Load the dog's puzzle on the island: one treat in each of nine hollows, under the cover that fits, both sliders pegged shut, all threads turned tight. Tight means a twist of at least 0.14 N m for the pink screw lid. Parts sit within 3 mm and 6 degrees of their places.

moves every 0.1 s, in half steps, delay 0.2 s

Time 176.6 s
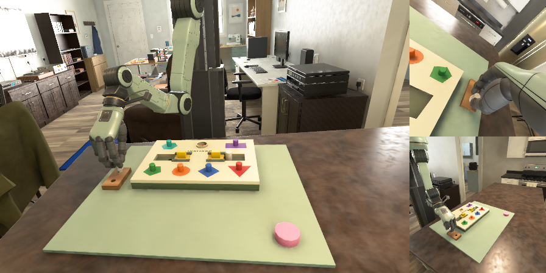C524 R427587416500600500478500402010t520540649i531568650m508571650r487548575e465575511

R575462519t500511497r500501497
R589484523t500513496i498494498m500493497r500501497
R594496525t501515495i498493497m500492496r500501497
R594500525m499491496r500501497
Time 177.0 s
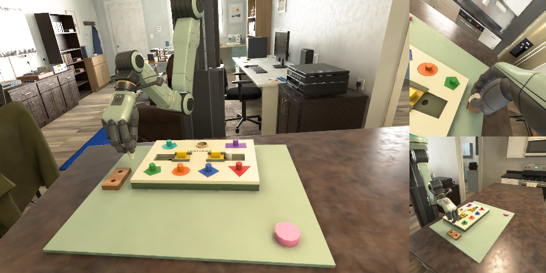C524 R442579421499600500478499402010t520540649i531568650m508570650r487549571e470576512

R590504525
R583512524r500502498
R555526515
R524536505
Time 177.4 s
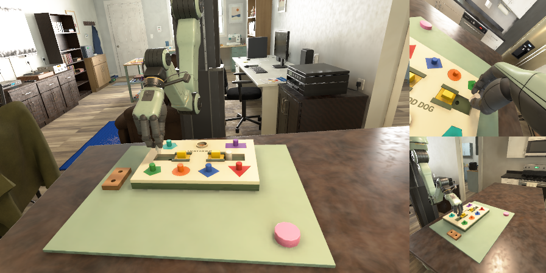C524 R460579425499600500478499403010t520540648i530568650m508570650r487550568e476578518

R505526502t500512497i499494498m500493497
Rt499510497i499495498m500494497
hold
hold
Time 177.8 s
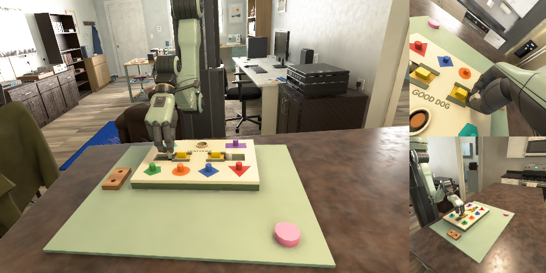C524 R465585427500600500478500402010t520540649i530568650m508570650r487552567e480580525

Ri499495499
R499502498
R501506497
R501508497
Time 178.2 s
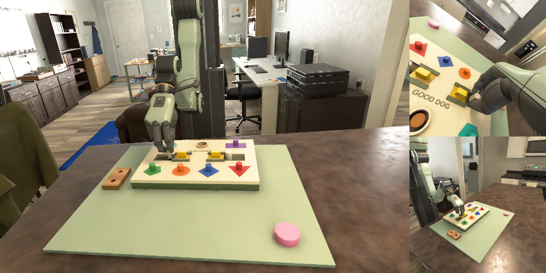C524 R465585427500600500478500402011t519540648i530568650m508570650r487552567e480580525

R500508500
R500510500
R500510500
R500508500
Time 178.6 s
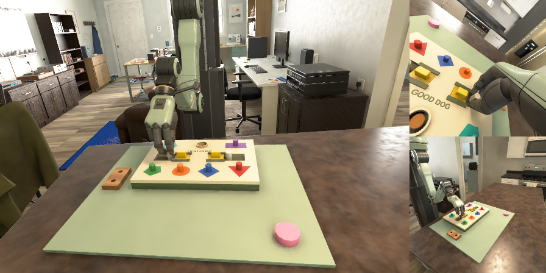C524 R465587427500600500478500402010t519540648i530568650m508570650r487552567e480580525

R501508502
R501510502
R500510500
hold
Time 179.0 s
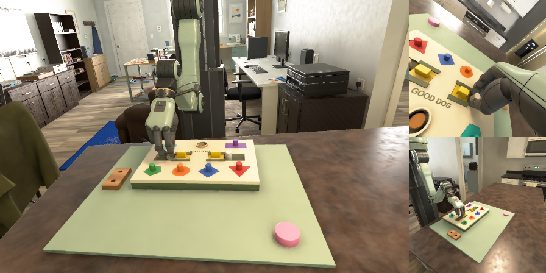C524 R465589427500600500478500402010t519539648i530568650m508570650r487552567e480580527

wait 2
Rt500505499i500497499m500497499
Rt501500500i500499500m500499500
R500500500500502500500t500499500i500501500m500501500
hold
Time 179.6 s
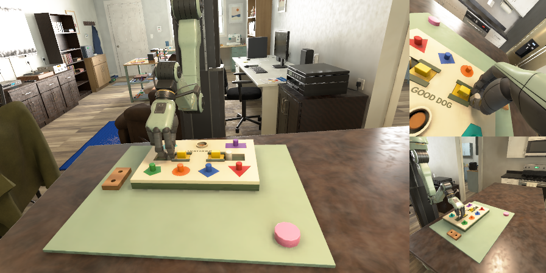C524 R465590427500600500478500402011t519539649i531568650m508571650r487552567e480580527

Rt500500499i500502500m500501500
R500496500t500499500m500502500
R503476498t500495500i499506500m500506500r500500501
R508460491500496500500t500492500i500511499m500509499r500498506
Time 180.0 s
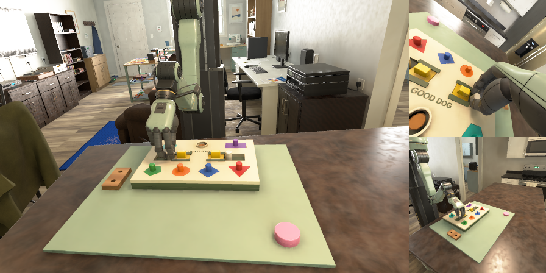C524 R465590427500600500477500403014t520538649i531569650m508572650r487552567e480580527

R530466464500492500500t500490500i500513500m500511500r500497508
R556482436500492500500t500489500i500513500m500511500r500497508
R569494422500492500500t500489500i500512500m500511500r500499506
R570498421500492500500t500489500i500511500m500510500r500500504
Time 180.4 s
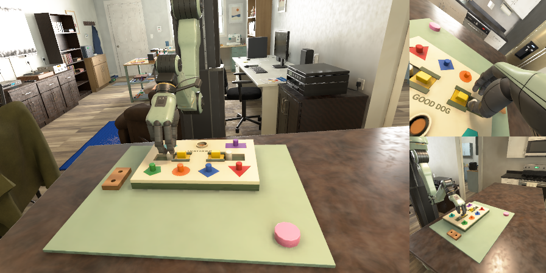C524 R470583421500600500481500402034t519529649i531581650m508582650r487549574e480578517

R570500421500492500500t500489500i500511500m500511500r500500503
R570500421499492498500t500492500i500509500m500508500
R572500420497490499500t500496500
R570500421497490499500
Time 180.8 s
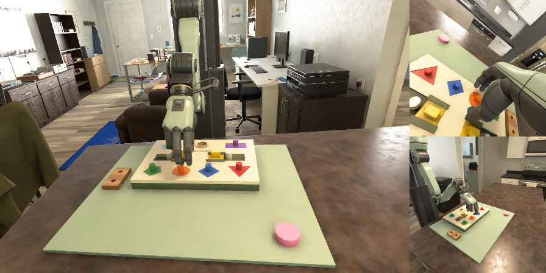C524 R485583404499600501487501401061t519515649i530595650m508596650r487548579e484573503

R569500419499492498500
R569500419499492498500
R570500421497492499500
R570500421497492499500
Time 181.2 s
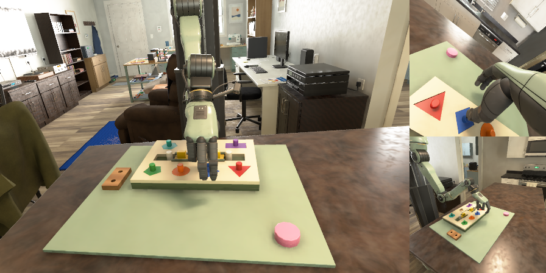C524 R501583386500600501494501400067t519513649i531599650m508599650r487548579e490566488

R570500421497492499500
R568500420497492499500
R567500423497492499500
R564500427497492499500
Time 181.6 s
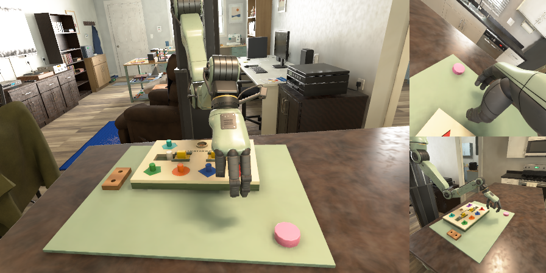C524 R515583371500600501499501400067t519513649i531599650m508599650r487548580e495558478

R556508436497492499500
R544518448497494499500
R539526455496494498500
R528536468
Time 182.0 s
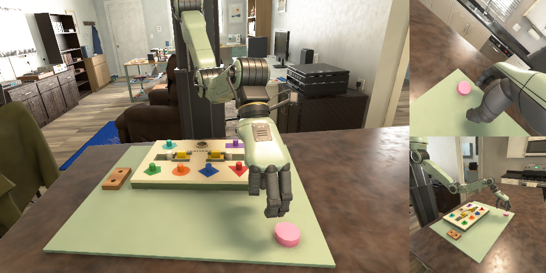C524 R529583355499600501505501400067t519513649i531599650m508599650r487548580e502544465

R514544480497496499500
R505534493
R499514498
hold
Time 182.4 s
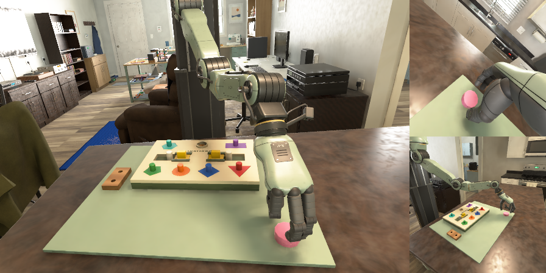C524 R536592347500600501510501400067t519513649i531599650m508599650r487548580e505535459

hold
R498512501t500503500i500499500m500499500
R498522501t500506500i500495500m500496500
R498524501t500506500m500495500
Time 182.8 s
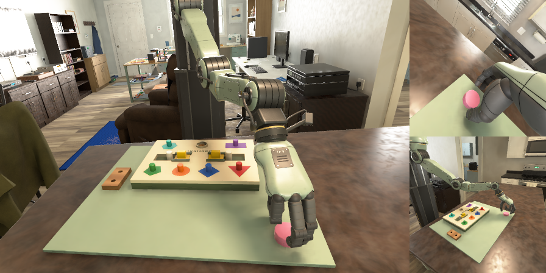C524 R535592347500600500509500400067t519513649i531599650m508599650r487548580e505536460

R499520498t500505500i500495500m500495500
R500516500t500504500i500495500m500495500
R500510500t500503500i500495500m500495500
Rt500503500i500495500m500495500
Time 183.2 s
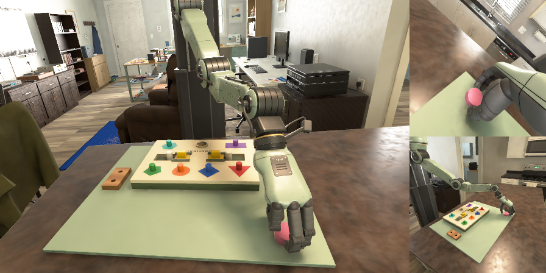C524 R535598347500600500509500400055t519519649i530594650m508594650r487548580e505535459

Rt500503500i500495500m500495500
Rt500504500i500495500m500495500
Rt500501500i501500500m501500500
Rt500504499i500499499m500499499r500500499
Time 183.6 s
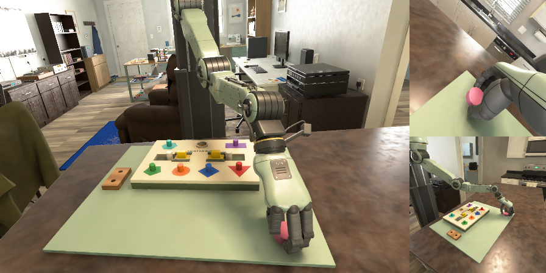C524 R535599347500600500509500400047t519522649i531588650m508588650r487548580e505536460

Rt501509499i500498500m500498499r500500497
Rt501510498i499496499m500495498r500500496
Rt501509499m500495499
Rt500510499i499494499m500494499r500500496
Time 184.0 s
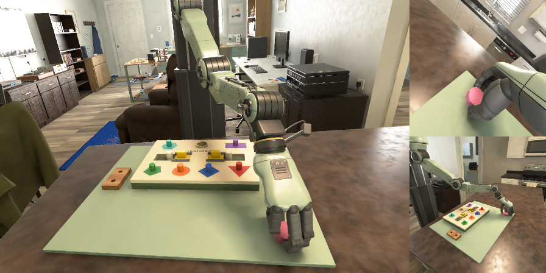C524 R535599347500600500509500400046t520523648i531588650m508588650r487548578e505536460

R500492500e500490500
R500478500r500500497e500476500
R500462500r500501497e500462500
R500452500e500458500
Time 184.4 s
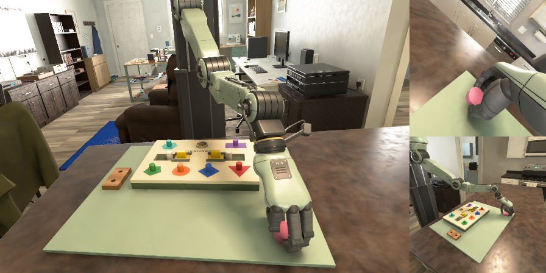C524 R535597347500600500509500400045t520523649i531588650m508587650r487548573e505533460

R500446500t501510498r500501497e500460500
R498454501e500462500
R498460501r500501498e500460500
R500462500e500458500
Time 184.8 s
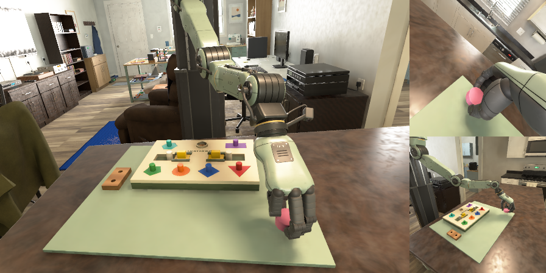C524 R535588347500600500509500400045t520523649i531587650m508587650r487549570e505526460

R500460500e500458500
R501460502r499502499e500458500
R500458500e500458500
R500462500e500458500
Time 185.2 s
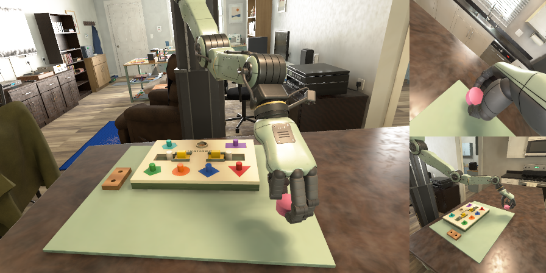C524 R535579347500600500509500400045t520523648i531588650m508587650r487550569e505517460

R500476500e500462500
hold
R500498500
hold
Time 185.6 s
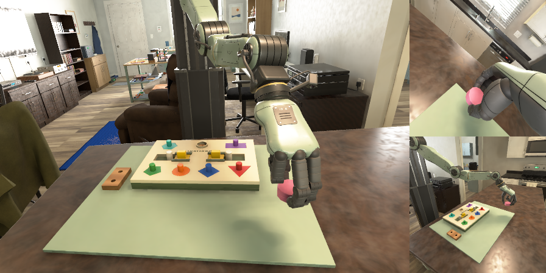C524 R535571347500600500509500400045t520523648i531588650m508587650r486552568e505508459

hold
hold
R493482513500494500500
R486470528500486500500
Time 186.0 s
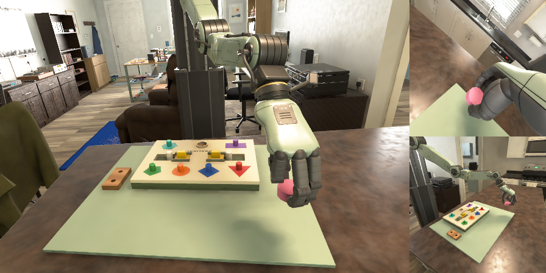C524 R535571347500600500509500400045t520523648i531588650m508587650r486552568e505508459

R477480545500482500500
R472492560502478499500
R470498565502476499500
R466500574500472500500
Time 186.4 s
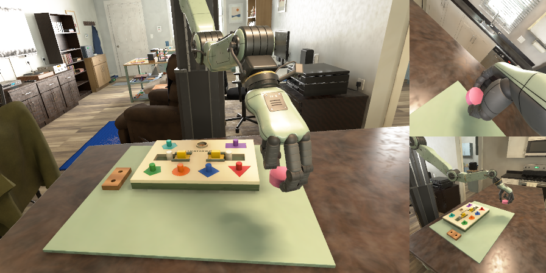C524 R532567354500600499520499402045t520523648i531588650m508587650r486552568e502516465

R460502584503468501500
R456502594503466501500
R453500600503464501500
R452502603503462501500
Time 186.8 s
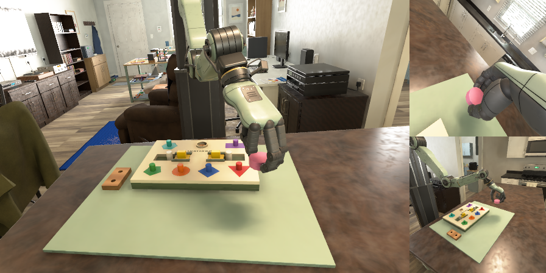C524 R523567374500600499544499410045t520523648i531588650m508587650r486552568e492533481

R453502600504462500500
R453502600504464500500
R453502600504464500500
R454502602504462500500
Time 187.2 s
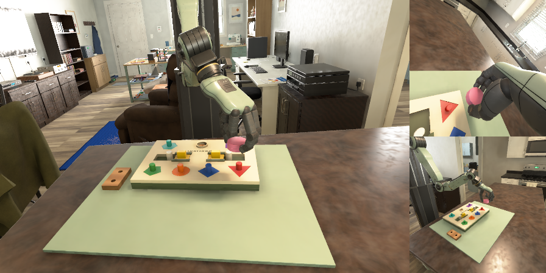C524 R513567396500600499567499426045t520523648i531588650m508587650r486552568e485542495

R453500600503462501500
R453502600503462501500
R453506600504462500500
R455516599504462500500
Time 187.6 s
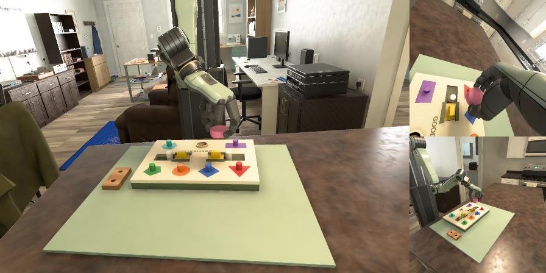C524 R504567415500600498583499444045t520523648i531588650m508587650r486552568e481547504

R456528596503462501500
R462550583503464501500
R469570568503464501500
R481574543503470501500
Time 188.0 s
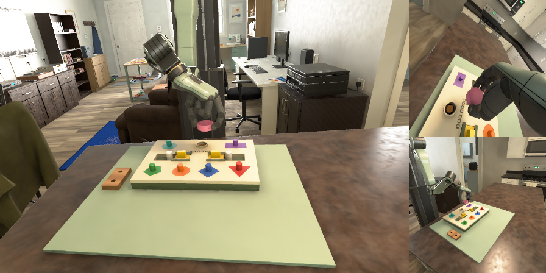C524 R494571436500600498595500470045t520523648i531588650m508587650r486552568e478550516

R492566518503478501500
R498542504503488501500
R498516501
hold
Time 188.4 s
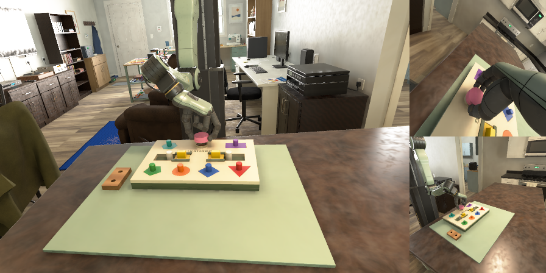C524 R491587444500600500599500490045t520523648i531588650m508587650r486552568e478552523

hold
hold
hold
R502500499
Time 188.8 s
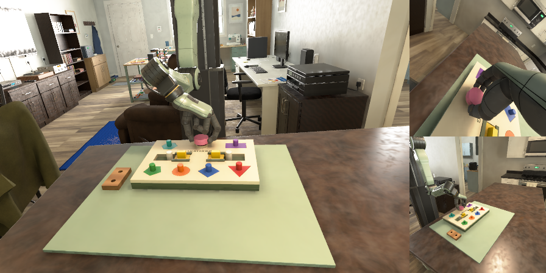C524 R490587444500600500599500490045t520523648i531588650m508587650r486552568e478552523

R502502499
R502504499
R502504499
R500506500
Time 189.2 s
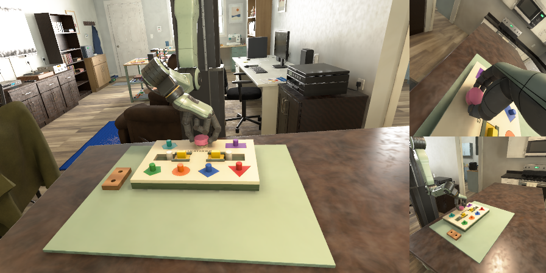C524 R491587444500600500599500490045t520523648i531588650m508587650r486552568e478552523

R500506500
R500504500
R500502500
hold
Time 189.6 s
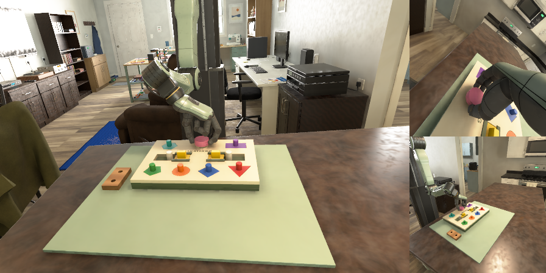C524 R491589444500600500599500490045t520523648i531587650m508587650r486552568e478552523

hold
R500500500500540500500
R500500500500582500500t500512498m500494498
R499500503498592501500
R499500503498586501500
